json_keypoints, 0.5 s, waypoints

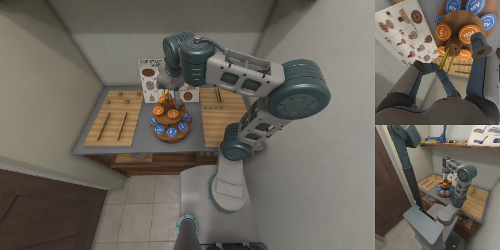R 473 240 348, 49 26 -83, -47 88 0, 1, tips 0 -9 157, 102 0 153, 0 11 157, -103 0 153. Base. Camera 10 162 729, 54 -1 -84, -2 -100 0
{"arm": {"points": [414.2, 208.8, 447.9, 477.5, 230.5, 347.7, 467.6, 249.3, 347.8], "thumb": [0.0, -8.7, 157.5], "index": [101.7, 0.0, 153.3], "middle": [0.0, 11.5, 157.2], "ring": [-103.1, 0.0, 153.2]}, "base": [0.0, 0.0, 0.000]}

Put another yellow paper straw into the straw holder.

{"arm": {"points": [414.2, 208.8, 443.7, 477.2, 231.1, 343.5, 467.8, 248.7, 343.6], "thumb": [0.0, -3.7, 155.5], "index": [101.7, 0.0, 153.2], "middle": [0.0, 2.9, 153.4], "ring": [-102.1, 0.0, 153.2]}}
